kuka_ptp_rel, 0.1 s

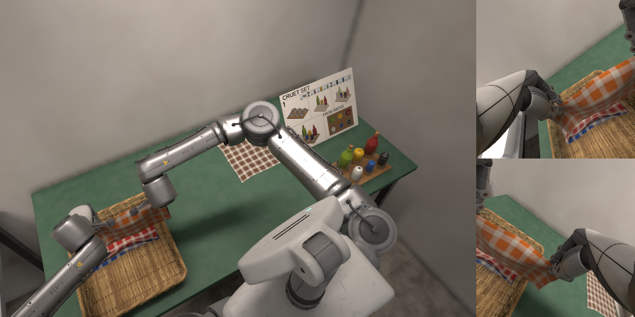R joints 103 16 -86 83 -117 79 -86, 590 171 249, 5 0 -100, 100 0 5, 0, tips 17 42 135, 25 55 136, 6 55 135, -11 51 131. L joints 50 90 -61 131 47 -56 70, 590 373 250, 6 0 -100, -100 -1 -6, 0, tips 17 -43 135, 26 -57 136, 6 -57 136, -11 -51 132. Torso joints 763. Base. Camera -41 192 1165, 55 -30 -78, -50 -87 -1

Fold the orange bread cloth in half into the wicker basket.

R: PTP_REL {A1 0.49, A2 -1.75, A3 0.20, A4 -0.31, A5 0.10, A6 0.83, A7 1.25}
L: PTP_REL {A1 -1.79, A2 2.77, A3 0.08, A4 0.95, A5 -0.46, A6 2.54, A7 0.18}
